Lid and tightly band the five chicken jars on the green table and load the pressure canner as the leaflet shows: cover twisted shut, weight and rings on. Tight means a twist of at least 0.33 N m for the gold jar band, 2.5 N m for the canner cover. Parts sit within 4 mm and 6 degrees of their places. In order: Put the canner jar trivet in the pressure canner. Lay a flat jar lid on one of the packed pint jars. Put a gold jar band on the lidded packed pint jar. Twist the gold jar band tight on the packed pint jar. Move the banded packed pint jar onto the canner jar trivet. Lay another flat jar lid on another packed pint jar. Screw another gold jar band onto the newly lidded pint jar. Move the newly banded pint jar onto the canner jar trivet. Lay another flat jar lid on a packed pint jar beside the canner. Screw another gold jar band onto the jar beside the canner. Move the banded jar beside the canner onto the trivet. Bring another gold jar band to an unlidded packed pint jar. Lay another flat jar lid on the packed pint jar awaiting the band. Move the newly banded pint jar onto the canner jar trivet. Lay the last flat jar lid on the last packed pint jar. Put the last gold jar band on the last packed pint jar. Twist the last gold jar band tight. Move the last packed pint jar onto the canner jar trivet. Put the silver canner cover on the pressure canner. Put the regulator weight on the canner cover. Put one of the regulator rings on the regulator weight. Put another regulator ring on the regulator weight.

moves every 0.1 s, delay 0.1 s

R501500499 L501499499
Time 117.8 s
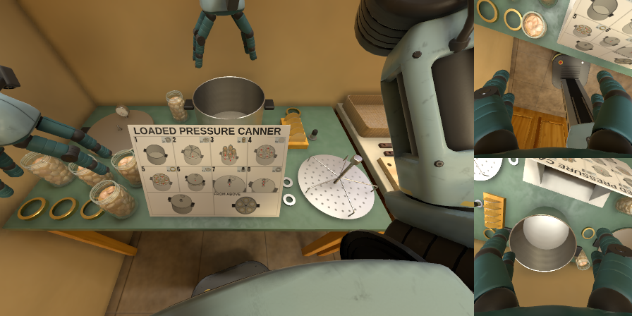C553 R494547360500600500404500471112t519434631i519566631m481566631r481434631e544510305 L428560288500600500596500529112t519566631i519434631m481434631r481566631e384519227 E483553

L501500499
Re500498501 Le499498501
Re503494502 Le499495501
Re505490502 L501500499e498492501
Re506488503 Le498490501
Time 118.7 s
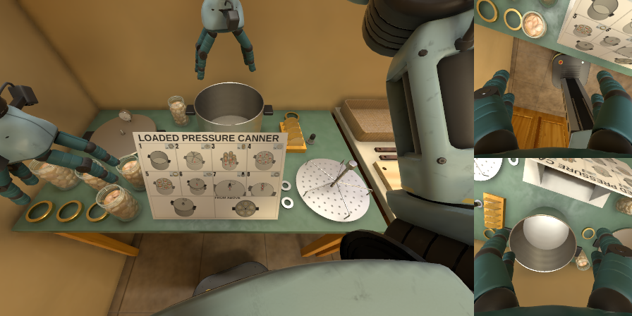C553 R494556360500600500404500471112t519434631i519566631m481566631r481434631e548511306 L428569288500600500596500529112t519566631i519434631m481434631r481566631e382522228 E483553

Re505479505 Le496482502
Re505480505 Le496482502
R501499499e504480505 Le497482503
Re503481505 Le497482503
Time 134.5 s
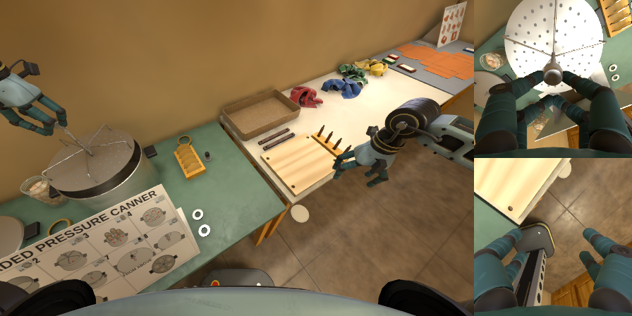C553 R590615318500600500596500472080t519452631i519547631m481547631r481453631e626555250 L380580334500600500600500497018t518517630i519482630m481495627r481505626e378540259 E500553

hold
hold
L501504498501501501500
L501512498e499500498
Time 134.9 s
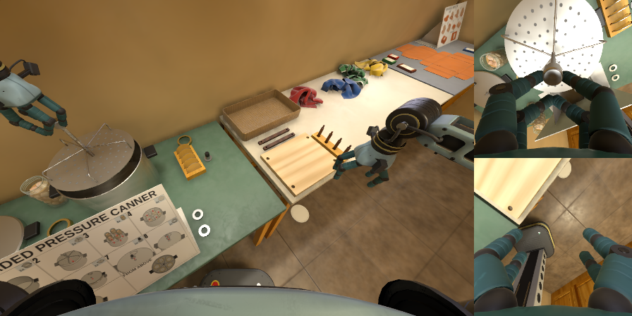C553 R590615318500600500596500472080t519452631i519547631m481547631r481453631e626555250 L380580334500600500600500497018t518517630i519482630m481495627r481505626e378540258 E500553

L500527498500501500500
L500541498500501500500
L500555498
L500563498
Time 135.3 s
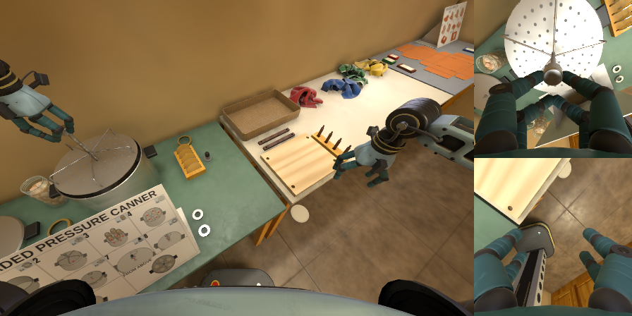C553 R590615318500600500596500472080t519452631i519547631m481547631r481453631e626555250 L380593334499600500600500496018t518517630i519482630m481495627r481505626e377542257 E500553

L500566498
L500566498
L500563499
L500558499e501516508
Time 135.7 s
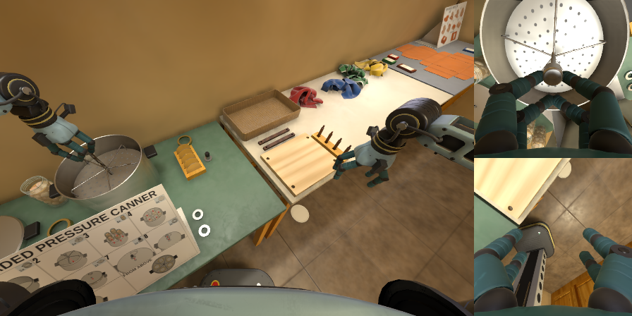C553 R590615318500600500596500472080t519452631i519547631m481547631r481453631e626555250 L380617334499600499600500496018t518517630i519482630m481495627r481505626e377547259 E500553

L501546499e502513507
L501533498
L501520498
L501511499t500484494i500526488m500515492r500485492
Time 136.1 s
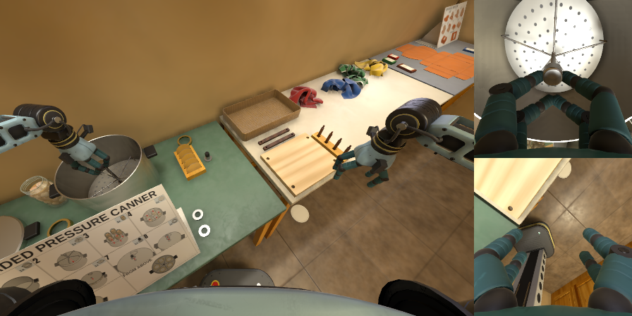C553 R590615318500600500596500472080t519452631i519547631m481547631r481453631e626555250 L380631333499600499600500496018t518517630i519482630m481495627r481505626e378551261 E500553

L501505499t500495498i500509497m500505497r500495497
Lt500501500i500499500m500499500r500501500
L500501499t500503500i500497500m500497500r500503500
Lt500505500i500496500m500496500r500505500
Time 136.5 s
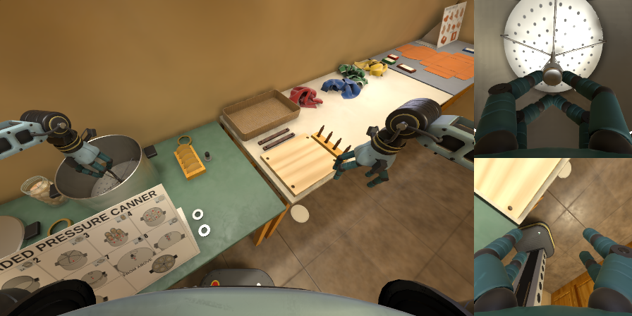C553 R590615318500600500596500472080t519452631i519547631m481547631r481453631e626555250 L380632334499600500600501496021t518518630i519480631m481493627r481507627e377551262 E500553

Lt500508500i500493500m500487502r500512502
Lt500506501i500495500m500486503r500514503
Lt500502501i500498500m500487503r500512503
Lm500492502r500508502
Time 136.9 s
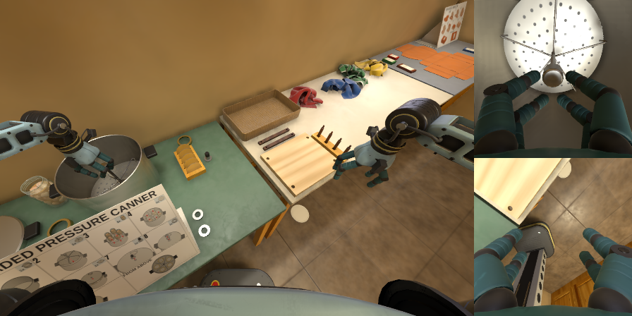C553 R590615318500600500596500472080t519452631i519547631m481547631r481453631e626555250 L380632334499600500600501496035t518525631i519474631m481482629r481518629e378551261 E500553

Lm500495501
Lm500497501r500503501
hold
Lt500501500
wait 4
L501499499
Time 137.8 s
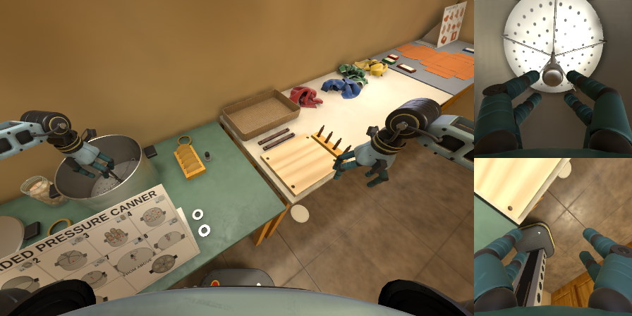C553 R590615318500600500596500472080t519452631i519547631m481547631r481453631e626555250 L380632334499600500600501496034t518525631i519475631m481475631r481525631e377551261 E500553

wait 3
L505493500
L511485501
L524474505
L537468508t500506500i500494500m500494500r500507500
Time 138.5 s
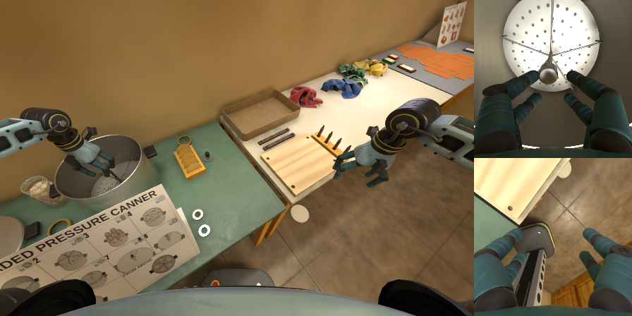C553 R590615318500600500596500472080t519452631i519547631m481547631r481453631e626555250 L385627335500600500600501496035t518526631i519474631m481475631r481525631e378551261 E500553

L552468511500499500500t500518500i500480500m500482500r500519500
L562473513500498500500t500521500i500478500m500478500r500522500
L568481515500494499500i500484500e516487530
L571489516500489499500
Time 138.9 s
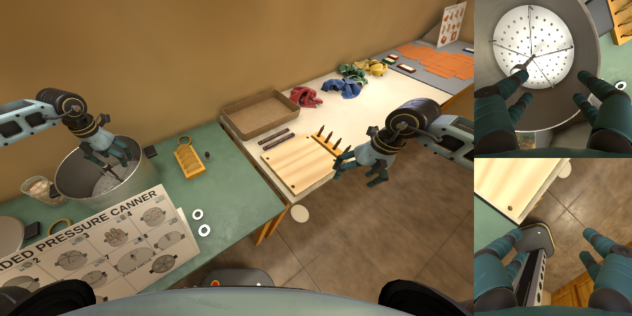C553 R590615318500600500596500472080t519452631i519547631m481547631r481453631e626555250 L406618340499600501600501500076t518546631i519454631m481455631r481545631e380547267 E500553

L572498516500484499500
L571507516500480499500
L567519515500479499500
L562531514500480499500
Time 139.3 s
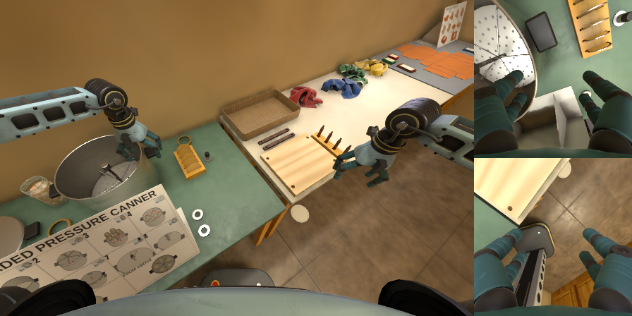C553 R590615318500600500596500472080t519452631i519547631m481547631r481453631e626555250 L427620345499600500598501520078t518547631i519453631m481453631r481547631e390545281 E500553

L557542512500481499500e538512537
L553549511501482499500
L549551510501483499500
L544549509502485499500
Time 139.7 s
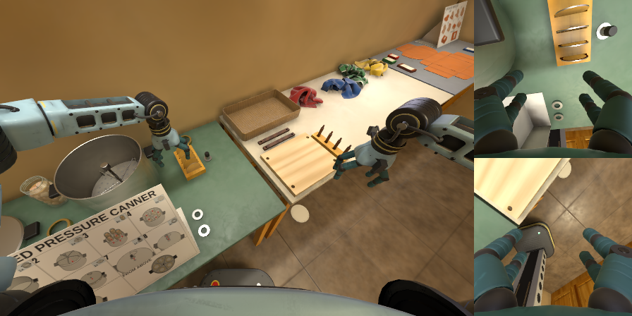C553 R590615318500600500596500472080t519452631i519547631m481547631r481453631e626555250 L446635349499600499591501541078t518547631i519453631m481453631r481547631e404550293 E500553

L534539507502488500500
L523528505502492500500
L512516502501495499500
L504507500501498499500
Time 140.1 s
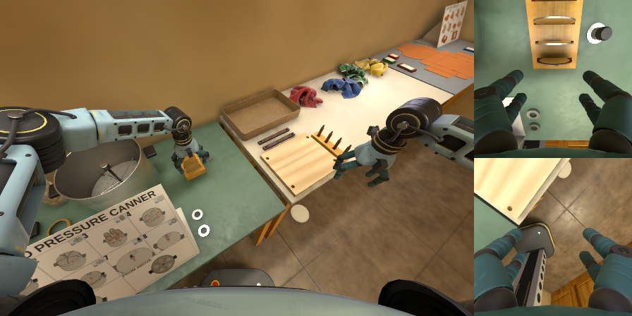C553 R590615317499600500596501472080t519452631i519547631m481547631r481453631e626555250 L456646351499600500586501551078t518547631i519453631m481453631r481547631e413556298 E500553

hold
hold
hold
hold
hold
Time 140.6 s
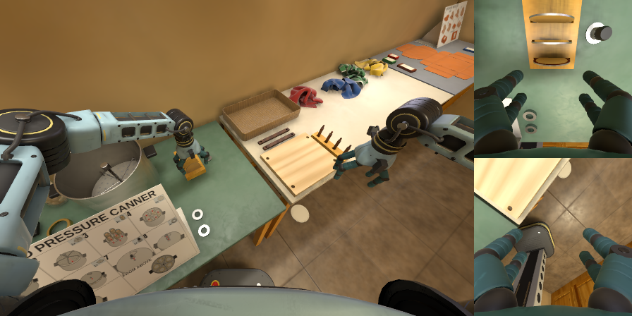C553 R590615318499600500596501472080t519452631i519547631m481547631r481453631e626555250 L456647351500600500586500552078t518547631i519453631m481453631r481547631e413557298 E500553

L498500499
hold
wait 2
L498504500
L497509500
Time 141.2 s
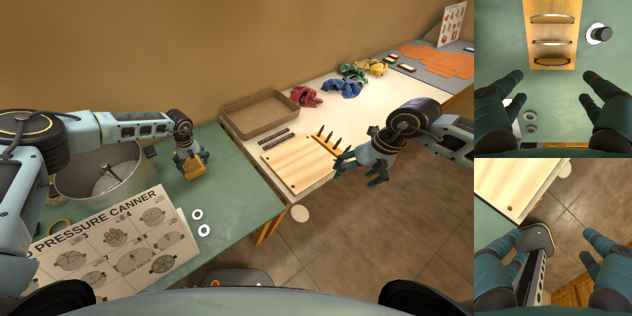C553 R590615318499600500596501472080t519452631i519547631m481547631r481453631e626555250 L456647351500600500586500552078t518547631i519453631m481453631r481547631e413557298 E500553

L497519501
L497526500
L498529500
L499527499
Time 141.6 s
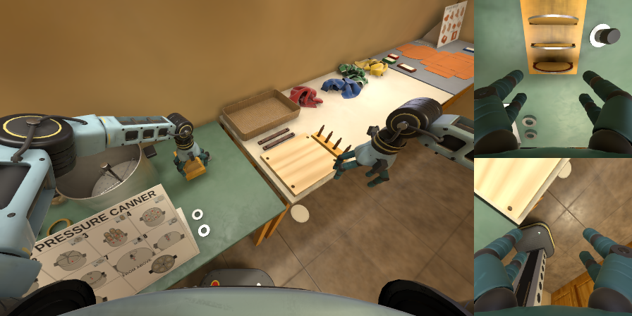C553 R590615318499600500596501472080t519452631i519547631m481547631r481453631e626555250 L455654352500600500586500552078t518547631i519453631m481453631r481547631e415562299 E500553

L499520499
L499512499
L499506499
hold
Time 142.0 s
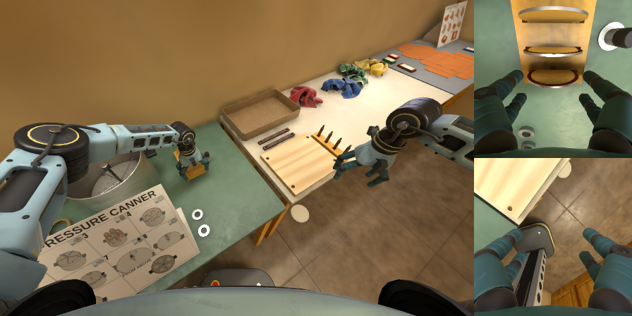C553 R590615318499600500596501472080t519452631i519547631m481547631r481453631e626555250 L455661352500600500586500552078t518547631i519453631m481453631r481547631e417565299 E500553

hold
Lt500494500i500506500m500506500r500495500
Lt500490500i500510500m500510500
Lt500495500i500505500m500505500r500495500
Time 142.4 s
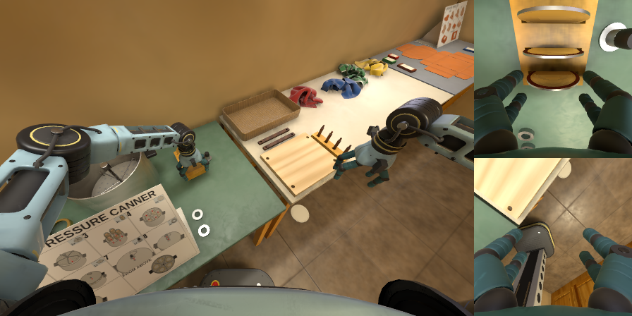C553 R590615318499600500596501472080t519452631i519547631m481547631r481453631e626555250 L455661352500600500586500552073t518544631i519455631m481455631r481546631e417565299 E500553

Lt500495500i500505500m500505500r500495500
Lt500501500i500499500m500504500r500495500
Lt500499500i500501500m500501500r500499500
Lt500498500i500504500m500502500r500498500
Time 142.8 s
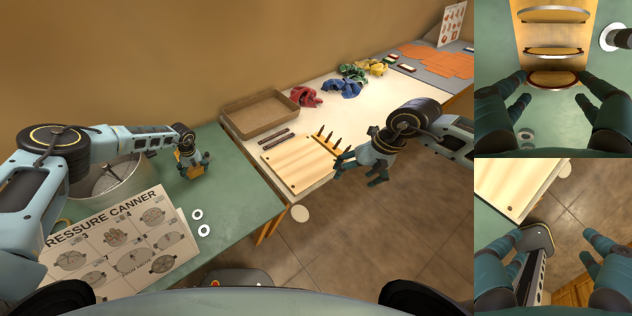C553 R590615318499600500596501472080t519452631i519547631m481547631r481453631e626555250 L455661352500600500586500552066t518541631i519458631m481461631r481540631e417565299 E500553

Li500504500
Lt500497500i500504500m500502500r500498500
Lr500498500
Li500504500
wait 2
Lt500499500i500502500
Lt500499500i500499500
Lt500502500i500498500m500498500r500503500
Lt500505500i500496500m500495500r500505500
Lt500506500i500495500m500491500r500508500
Lt500504500i500497500m500493500r500506500
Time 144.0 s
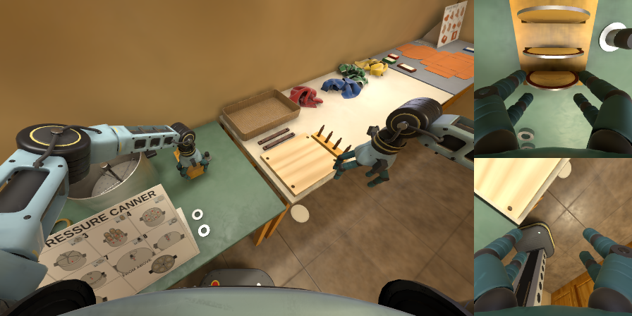C553 R590615318499600500596501472080t519452631i519547631m481547631r481453631e626555250 L455661352500600500586500552071t518543631i519456631m481461631r481541631e417565299 E500553

Li500499500
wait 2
L499500499
Lt500496500i500504500m500504500r500495500
hold
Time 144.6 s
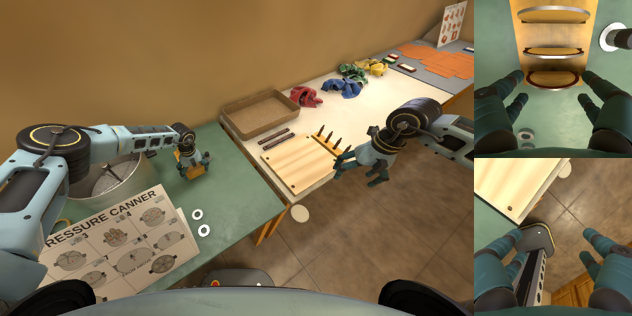C553 R590615318499600500596501472080t519452631i519547631m481547631r481453631e626555250 L455661352500600500586500552072t518544631i519456631m481456631r481544631e417565299 E500553

Lt500495500i500504500m500504500r500495500
Lt500495500i500504500m500505500r500495500
Lt500495500i500504500r500496500
Lt500500499i500500499m500504500
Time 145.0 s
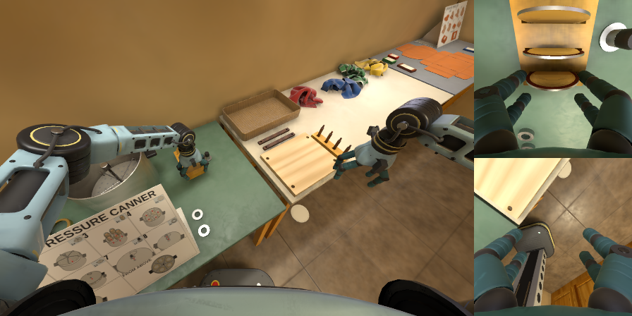C553 R590615318499600500596501472080t519452631i519547631m481547631r481453631e626555250 L455661352500600500586500552065t518540631i519458631m481461631r481539631e417565299 E500553

Lt500499500i500503500m500502500r500498500
hold
Lt500497500i500505500m500502500r500497500
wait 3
R499501499 L499494499
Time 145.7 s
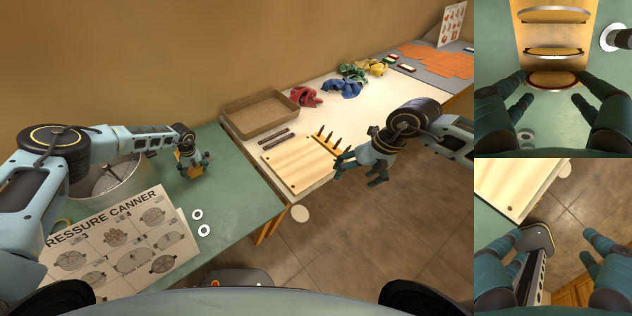C553 R590615318499600500596501472080t519452631i519547631m481547631r481453631e626555250 L455661352500600500586500552065t518540631i519459631m481464631r481535631e417565299 E500553

R499502499 L499488499
R498503499 L499479499
R498503499 L499473499
L500467499
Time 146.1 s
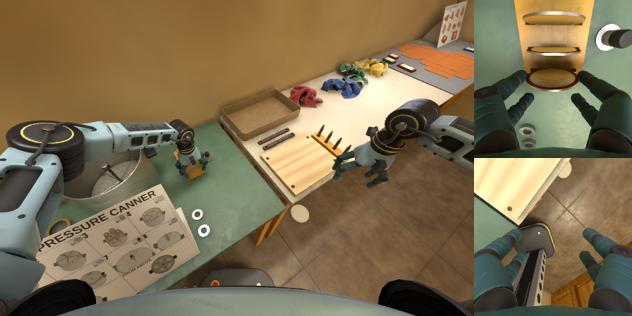C553 R590616318499600500596501472080t519452631i519547631m481547631r481453631e626555250 L455655352500600501586500552065t518540631i519459631m481464631r481535631e415562298 E500553

R499501498 L499463499
L500455499
Re500500500 L499447499e491471497
R499499499 L500439499
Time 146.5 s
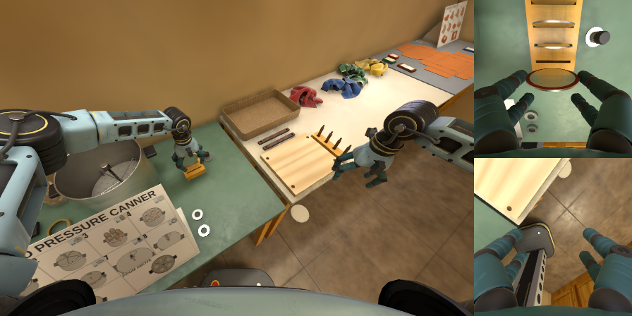C553 R590617317499600500596500472080t519452631i519547631m481547631r481453631e626555250 L455638352500600501586499552065t518540631i519459631m481464631r481535631e411554297 E500553

L499433499
L500434499
L499438499
L499451499
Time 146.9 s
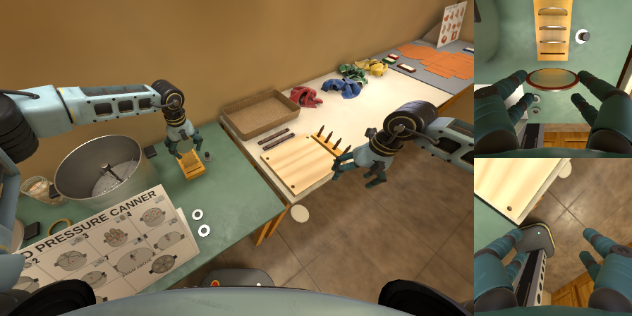C553 R589617318499600500596501472080t519452631i519547631m481547631r481453631e626555250 L455619352500600501586499552065t518540631i519459631m481464631r481535631e407544295 E500553

L499465499
L500481499
hold
hold
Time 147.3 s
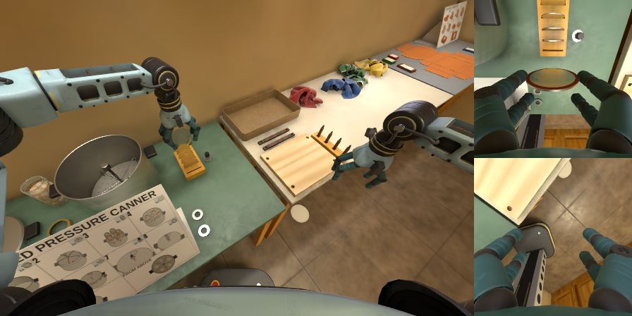C553 R589617318499600500596501472080t519452631i519547631m481547631r481453631e626555250 L455610352500600500586500552065t518540631i519459631m481464631r481535631e407540294 E500553

hold
hold
hold
hold
R498499499
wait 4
